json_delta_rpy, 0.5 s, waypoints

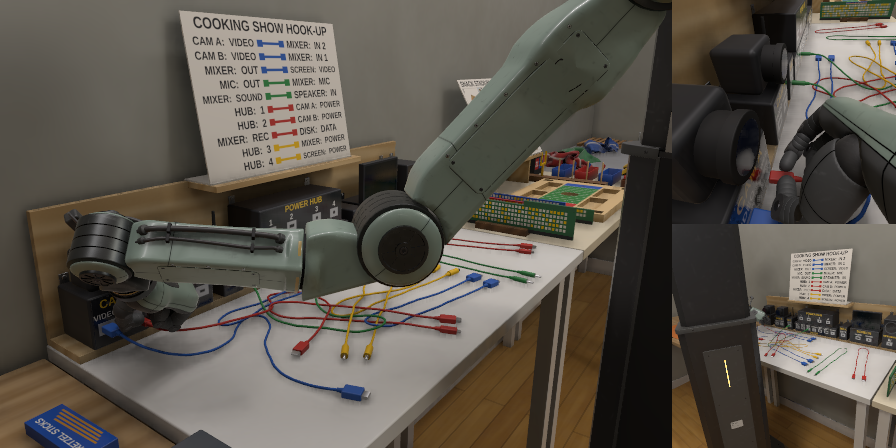R 631 -352 42, 32 -51 -80, -90 -43 -8, 0, tips 19 43 128, 25 69 133, 8 55 76, -14 52 67. Base. Camera 624 500 426, -33 -90 -27, -94 35 -1

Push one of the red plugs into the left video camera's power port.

{"arm": {"position": {"x": -13.9, "y": 15.2, "z": -3.0}, "rotation": {"roll": 0.4, "pitch": 0.9, "yaw": 0.3}, "thumb": {"thumb_x": 5.2, "thumb_y": 15.9, "thumb_z": -8.5}, "index": {"index_x": 3.1, "index_y": -18.1, "index_z": -12.0}, "middle": {"middle_x": 0.0, "middle_y": 0.0, "middle_z": -2.0}, "ring": {"ring_x": 0.0, "ring_y": 0.0, "ring_z": -1.0}}, "base": {"forward": 0.1, "left": 0.0, "turn_left": 0.0}}
